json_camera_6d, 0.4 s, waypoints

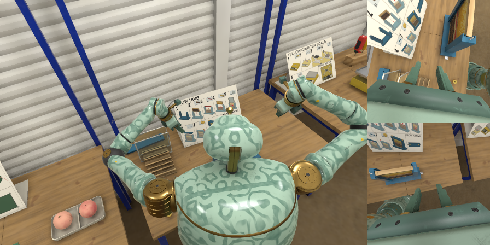R 429 -49 989, 12 32 94, 84 -53 7, 40. L -17 27 1191, 51 48 71, 36 63 -69, 40. Base. Camera 1139, -9 -71 -70
{"right": {"position": [0.429, -0.049, 0.989], "rotation": [-0.523, -0.783, 0.336, 0.843, -0.533, 0.073], "gripper": 0.040}, "left": {"position": [-0.017, 0.027, 1.191], "rotation": [0.777, -0.611, -0.151, 0.363, 0.631, -0.685], "gripper": 0.040}, "base": [0.000, 0.000, 0.000]}

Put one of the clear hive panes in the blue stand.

{"right": {"position": [0.428, -0.049, 0.989], "rotation": [-0.524, -0.782, 0.337, 0.843, -0.533, 0.072], "gripper": 0.040}, "left": {"position": [-0.182, 0.013, 1.197], "rotation": [0.789, -0.592, -0.166, 0.330, 0.636, -0.698], "gripper": 0.040}, "base": [0.000, 0.000, 0.000]}
